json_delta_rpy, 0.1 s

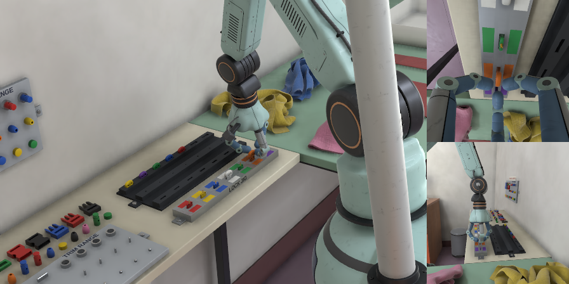R 307 -370 35, -5 -20 -98, 74 -67 11, 16, tips 0 -16 133, 13 9 133, -13 8 132. Base. Camera -176 1067 855, 34 -82 -46, -94 -34 -7

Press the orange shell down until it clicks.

{"arm": {"position": {"x": -0.4, "y": 0.7, "z": 2.4}, "rotation": {"roll": 1.3, "pitch": -0.2, "yaw": -0.5}}}
